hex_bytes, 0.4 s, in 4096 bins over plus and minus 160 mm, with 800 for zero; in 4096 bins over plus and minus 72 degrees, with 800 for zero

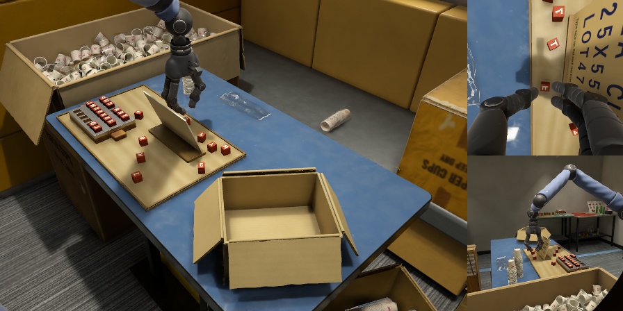R -152 652 1083, 0 100 0, -77 0 -64, 23, tips 0 -24 177, 15 21 178, -15 22 178. Base. Camera 1492, 0 62 78, 100 0 0

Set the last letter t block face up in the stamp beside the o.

B668458B37E2808492D8D800800800800800800800800800800800800
